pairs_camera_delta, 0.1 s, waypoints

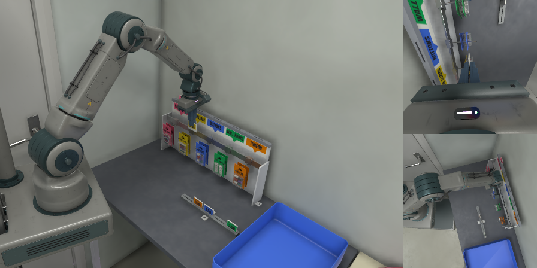R -37 -48 1359, 1 82 57, -68 42 -60, 3. Base. Camera 906, 8 -86 -50

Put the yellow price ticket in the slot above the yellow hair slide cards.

position x=+5 y=-54 z=+26 rotation rx=-0.9 ry=-0.6 rz=+0.6 grip=-2 | base forward=+0 left=+0 turn_left=+0.0
